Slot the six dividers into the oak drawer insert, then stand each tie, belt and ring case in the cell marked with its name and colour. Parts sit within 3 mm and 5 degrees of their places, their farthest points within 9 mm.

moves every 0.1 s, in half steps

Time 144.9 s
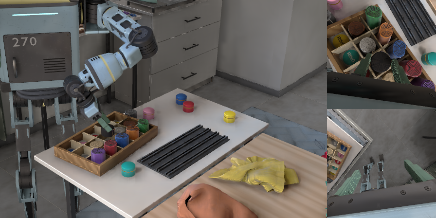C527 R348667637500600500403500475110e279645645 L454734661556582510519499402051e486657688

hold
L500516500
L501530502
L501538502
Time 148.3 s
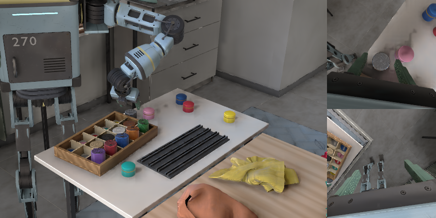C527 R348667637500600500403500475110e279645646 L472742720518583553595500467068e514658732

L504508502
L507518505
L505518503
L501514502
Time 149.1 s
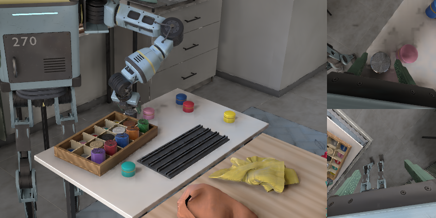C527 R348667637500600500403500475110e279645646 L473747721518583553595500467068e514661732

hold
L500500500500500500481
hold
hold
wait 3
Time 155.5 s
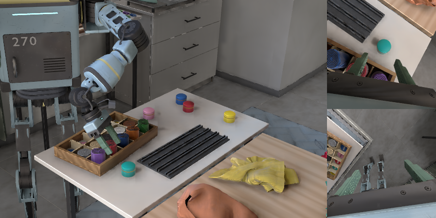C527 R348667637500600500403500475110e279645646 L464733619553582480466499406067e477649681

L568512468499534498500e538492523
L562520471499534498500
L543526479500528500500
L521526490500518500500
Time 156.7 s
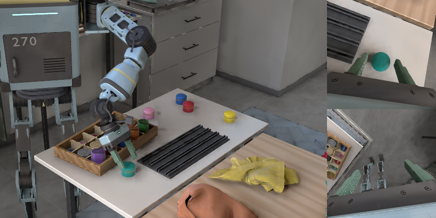C527 R348667637500600500403500475110e279645646 L476745614547582467444499417067e484656687

L500520497
L500510500
hold
hold
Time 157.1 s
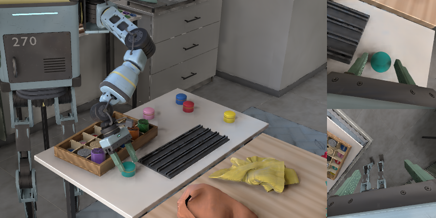C527 R348667637500600500403500475110e279645646 L476747613547582467444499417067e483658686

L498500501500500500480
hold
hold
hold
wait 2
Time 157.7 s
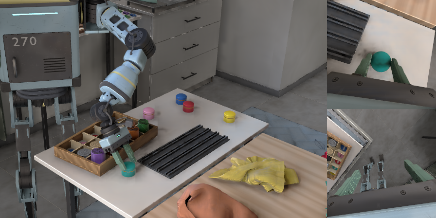C527 R348667637500600500403500475110e279645646 L476747613547582467444499417049e483658686

L500478500500498500500
L498452504500494500500
L496428520500484500500
L487418540500476500500
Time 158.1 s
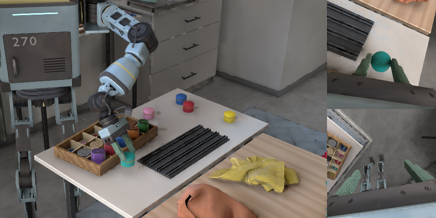C527 R348667637500600500403500475110e279645646 L475735617549582471451499413049e485653688

L478426564500474500500
L471444583502472499500e520460514
L467466594502472499500e515474511
L463480601500472500500e512486511
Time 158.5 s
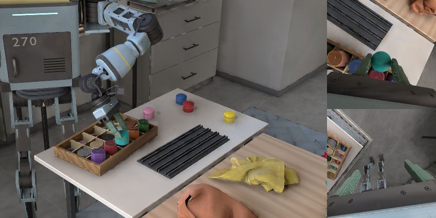C527 R348667637500600500403500475110e279645646 L468725635554582481469499405049e490645691

L463490601501472502500
L462496603503472500500
L461502605502472499500
L461502602500472500500
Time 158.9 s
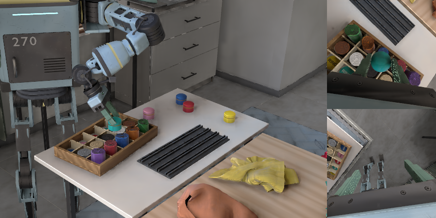C527 R348667637500600500403500475110e279645646 L460723657557582493489498401049e492646693

L461504605501472502500e497516497
L461508605503472500500e492518494
L461520599502472499500e487530490
L465534588500472500500e479522484
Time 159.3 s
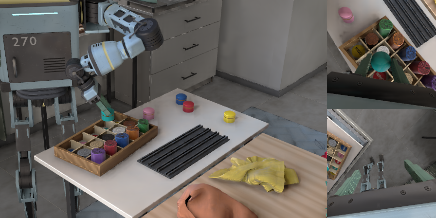C527 R348667637500600500403500475110e279645646 L452727679557582505510498401049e491650692

L478546561503478500500e480522483
L489542528503488500500e487524490
L495526510500494500500
hold
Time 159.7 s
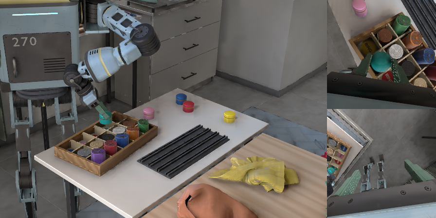C527 R348667637500600500403500475110e279645646 L449734685556582510519499402049e487655689

L500502500
hold
L502502499
L500516497501500502500
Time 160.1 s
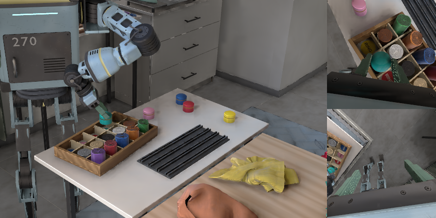C527 R348667637500600500403500475110e279645646 L450734685556582510519499402049e487655689

L499530498
L500538500
L500540500
L500532500
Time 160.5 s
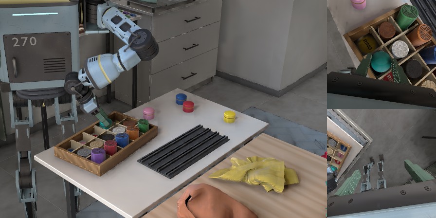C527 R348667637500600500403500475110e279645646 L449743685556582511519500402049e486660689

L499520498
L498510501
L500506500500500500504
hold
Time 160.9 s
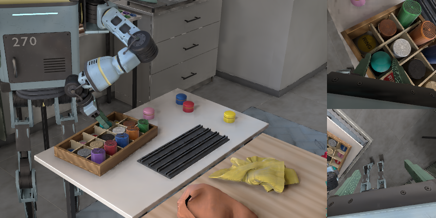C527 R348667637500600500403500475110e279645646 L449745685556582510519500402053e485662689

hold
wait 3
L500480500
L504460502
L524450506500498500500
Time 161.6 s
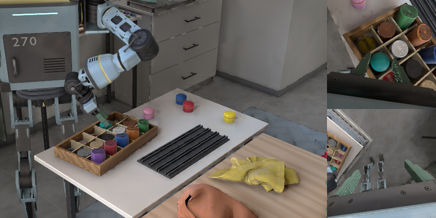C527 R348667637500600500403500475110e279645646 L450741685556582510519500402053e487659689

L549450514500496500514
L575466520500494500500e562458554
L593484526500494500500e568464570
L600494528500494500500e567474585
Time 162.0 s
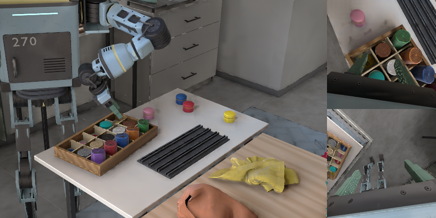C527 R348667637500600500403500475110e279645645 L465733689555583512523499403067e500651701

L602498526e561480593
L602500526500496500500e557492604
L600502528502494499500e552508613
L603502528500494497500e543514618
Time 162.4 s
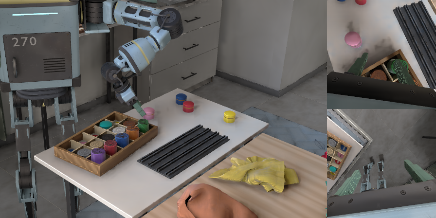C527 R348667637500600500403500475110e279645646 L487733695554583515526500404067e513649724

L602498526499494498500e531508613
L600500528500494500500e520506604
L602500526500494500500e513502595
L602500526499496498500
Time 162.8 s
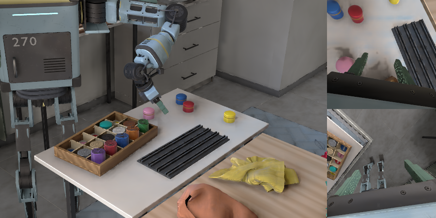C527 R348667637500600500403500475110e279645645 L510733701554583517531500405067e518650748

L602498526499496498500
L602498526499494498500
L602500526502494499500
L599500526502494499500
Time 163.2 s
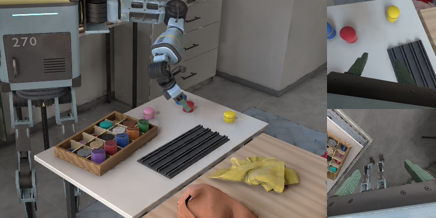C527 R348667637500600500403500475110e279645645 L533733707554582519535499406067e517650762

L599500526
L599500526499496498500
L600500528500494500500
L602498526500494500500
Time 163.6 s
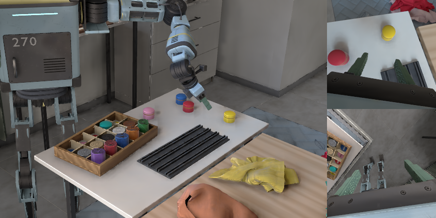C527 R348667637500600500403500475110e279645645 L555733713553582521538499408067e517650767

L602500526499494498500
L597506524499494498500
L592516524500496500500
L567526516500496500500
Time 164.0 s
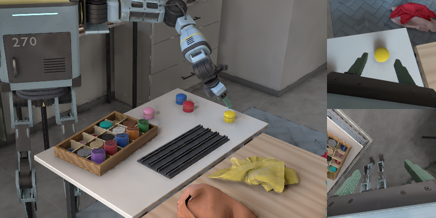C527 R348667637500600500403500475110e279645645 L577735718552582524542499409067e517650764

L536530508
L513520502
hold
hold
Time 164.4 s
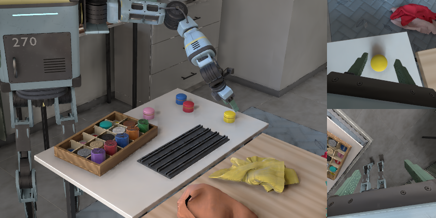C527 R348667637500600500403500475110e279645645 L582739720552582524544499410067e518651760

hold
hold
hold
L500510500
L498522501
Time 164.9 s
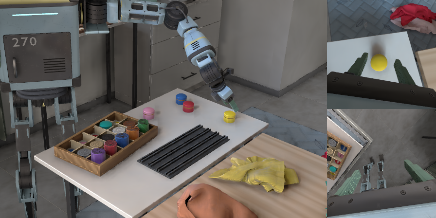C527 R348667637500600500403500475110e279645645 L582740720552582524543499410067e518652760

L498532501
L500534500
L500528500
L500518500
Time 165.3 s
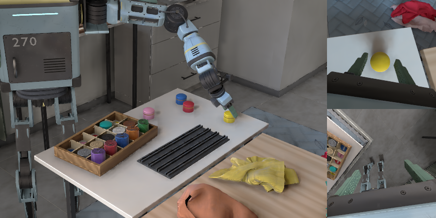C527 R348667637500600500403500475110e279645645 L582746720552582524543499410067e518654756

L498508501
hold
L500500500
L500500500500500500480
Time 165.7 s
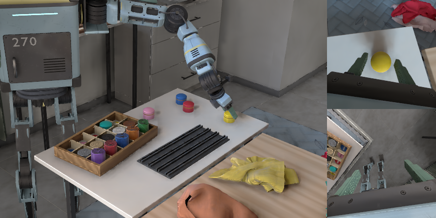C527 R348667637500600500403500475110e279645645 L582747720552582524543499410067e518654755

hold
hold
hold
hold
hold
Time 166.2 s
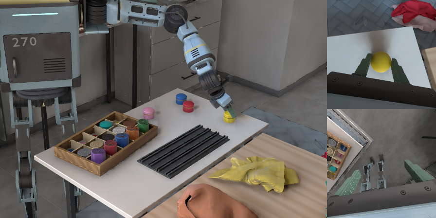C527 R348667637500600500403500475110e279645645 L582748720552582524543499410049e518654755

L500476500
L493454498500498500500
L464448494500486500500
L431454490500476500500
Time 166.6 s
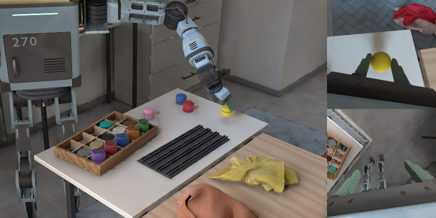C527 R348667637500600500403500475110e279645645 L576738719550582527549499413049e518652760

L407470487500470500500
L392486485500466500500
L389494484500466500500e503494482
L388494483501466502500
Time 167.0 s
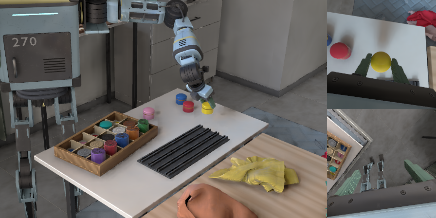C527 R348667637500600500403500475110e279645645 L553735716542583538569498428049e518650761

L388494483501466502500
L388498486503466500500
L385494483501464502500
L387494481501466502500
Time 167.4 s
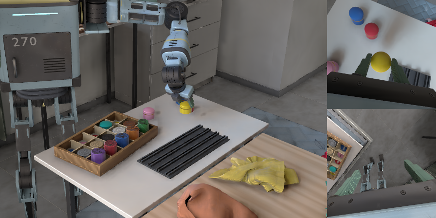C527 R348667637500600500403500475110e279645646 L529733712530583548585499447049e518650754

L385496483500466500500
L388496483500466500500
L385494483501464502500e495500449
L387494481501464502500
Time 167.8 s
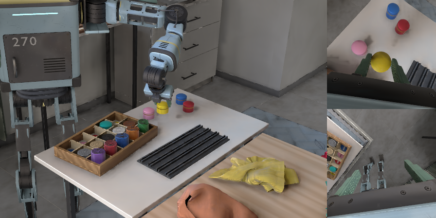C527 R348667637500600500403500475110e279645646 L504732708517582554596499471049e517651745

L387494481501466502500
L387496481501466502500
L385496480498466501500
L385496480498466501500e487506448
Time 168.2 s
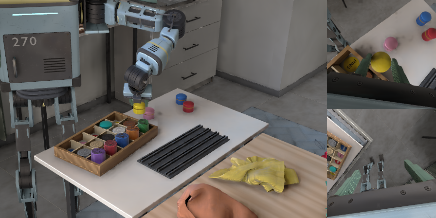C527 R348667637500600500403500475110e279645646 L479731704503583556600499495049e515653734

L387498481501466502500e484506445
L391502480501466502500
L422514485498474501500
L455524491498484501500
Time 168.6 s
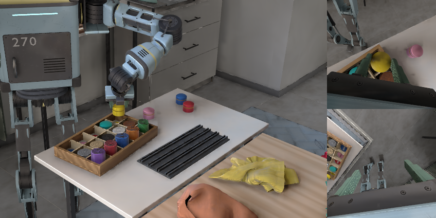C527 R348667637500600500403500475110e279645645 L459732700491583556599500517049e512656723

L480518496501492502500
hold
hold
hold
L500516503
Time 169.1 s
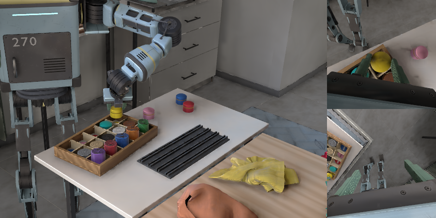C527 R348667637500600500403500475110e279645645 L458734700489582556598500519049e511657722

L500532503
L500540503498500501500
L500540500
L500532500
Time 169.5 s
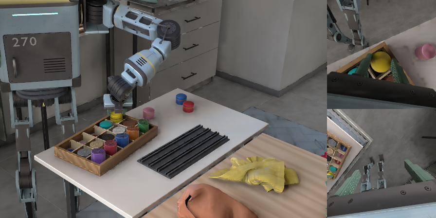C527 R348667637500600500403500475110e279645645 L458742700489582555598501519049e510661721

L500520500
L500510500
L500504500499500498504
L500502500
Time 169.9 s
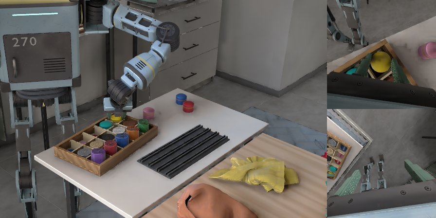C527 R348667637500600500403500475110e279645645 L458745700489583555598501519050e509662720

hold
L500502500
hold
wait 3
L500482500
